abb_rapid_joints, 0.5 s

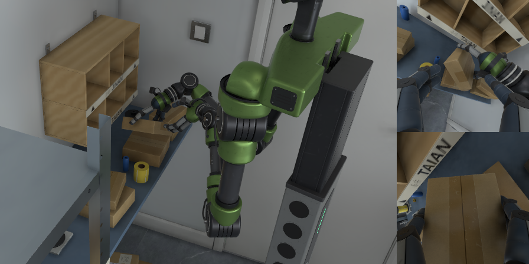R joints 5 8 106 63 -79 103, 599 -109 168, 40 38 -83, -17 -86 -48, 126, tips 0 -74 144, 12 69 147, -12 74 145. L joints -54 -7 132 -27 -48 158, 460 -81 274, 82 -1 -57, 30 -85 44, 82, tips 0 50 146, 12 -49 147, -12 -49 147. Torso joints 640. Base. Camera -300 1294 1320, 35 -74 -57, -86 -49 11
T_ROB_R: MoveAbsJ [4.7,7.7,106.3,63.3,-79.4,102.8], vmax, fine, tool0;
T_ROB_R: g_MoveTo 126.1;
T_ROB_R: Set_thumb [0.0,-73.9,144.4];
T_ROB_R: Set_index [11.5,69.0,146.8];
T_ROB_R: Set_middle [-11.5,74.1,144.6];
T_ROB_L: MoveAbsJ [-54.1,-6.7,131.8,-27.5,-47.8,157.8], vmax, fine, tool0;
T_ROB_L: g_MoveTo 81.7;
T_ROB_L: Set_thumb [0.0,49.9,145.9];
T_ROB_L: Set_index [11.5,-48.9,147.0];
T_ROB_L: Set_middle [-11.5,-48.9,147.0];
Set_torso [640.3];
Set_base [0.0,0.0,0.0];

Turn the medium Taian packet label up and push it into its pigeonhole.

T_ROB_R: MoveAbsJ [7.2,5.7,107.4,73.0,-72.5,120.9], vmax, fine, tool0;
T_ROB_R: g_MoveTo 113.5;
T_ROB_R: Set_thumb [0.0,-44.1,150.8];
T_ROB_R: Set_index [11.5,37.2,150.9];
T_ROB_R: Set_middle [-11.5,54.0,150.6];
T_ROB_L: g_MoveTo 81.8;
T_ROB_L: Set_thumb [0.0,50.2,145.9];
T_ROB_L: Set_index [11.5,-48.7,146.9];
T_ROB_L: Set_middle [-11.5,-48.7,146.9];
Set_base [0.1,0.0,0.0];
